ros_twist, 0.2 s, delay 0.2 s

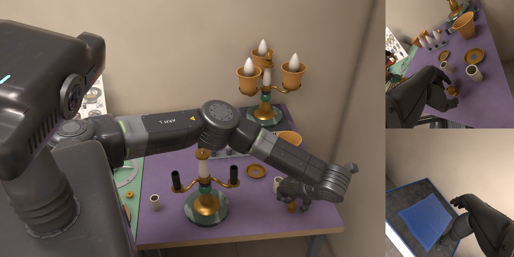R 340 -519 509, 0 0 -100, 100 0 0, 96, tips 15 -12 123, 21 106 124, 4 106 125, -13 107 122, -28 104 102. L 529 156 32, 0 0 -100, 17 -99 0, 24, tips 15 -19 125, 15 -74 125, 6 -43 74, -10 -40 66, -22 -39 60. Base. Camera 91 -308 811, 24 74 -62, 93 -37 -8

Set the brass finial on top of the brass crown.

right_twist: {linear: {x: 0.000, y: 0.000, z: 0.000}, angular: {x: 0.00, y: 0.00, z: 0.00}}
right_gripper: {position: 0.096}
right_thumb: {thumb_x: 0.000, thumb_y: 0.000, thumb_z: 0.000}
right_index: {index_x: 0.000, index_y: 0.000, index_z: 0.000}
right_middle: {middle_x: 0.000, middle_y: 0.000, middle_z: 0.000}
right_ring: {ring_x: 0.000, ring_y: 0.000, ring_z: 0.000}
right_little: {little_x: 0.000, little_y: 0.000, little_z: 0.000}
left_twist: {linear: {x: 0.000, y: 0.001, z: 0.002}, angular: {x: 0.00, y: 0.00, z: 0.00}}
left_gripper: {position: 0.024}
left_thumb: {thumb_x: 0.000, thumb_y: 0.000, thumb_z: 0.000}
left_index: {index_x: 0.000, index_y: 0.000, index_z: 0.000}
left_middle: {middle_x: 0.000, middle_y: 0.000, middle_z: 0.000}
left_ring: {ring_x: 0.000, ring_y: 0.000, ring_z: 0.000}
left_little: {little_x: 0.000, little_y: 0.000, little_z: 0.000}
cmd_vel: {linear: {x: 0.000, y: 0.000}, angular: {z: 0.00}}
